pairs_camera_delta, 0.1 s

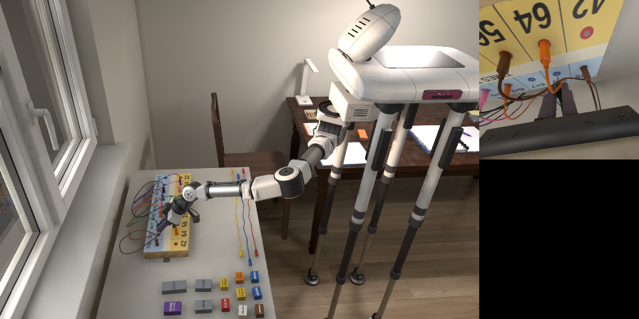R -314 267 1481, -63 66 40, 7 57 -82, 11. Base. Camera 1907, 2 -83 -56

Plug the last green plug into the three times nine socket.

position x=-1 y=+4 z=+3 rotation rx=-0.1 ry=-0.3 rz=+0.4 grip=-11
